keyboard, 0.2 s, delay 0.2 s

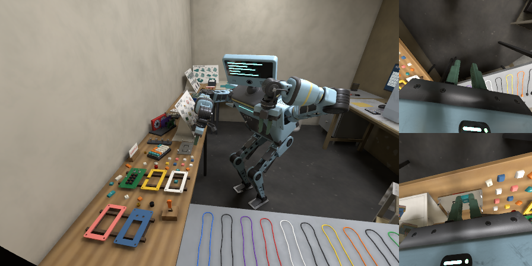R -29 575 981, -26 96 3, -12 0 -99, 17. L 308 394 778, 1 100 1, 76 0 -65, 26. Base. Camera 645, 0 46 89, 100 1 0

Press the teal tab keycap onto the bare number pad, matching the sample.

R> a10 r51 w15 x17
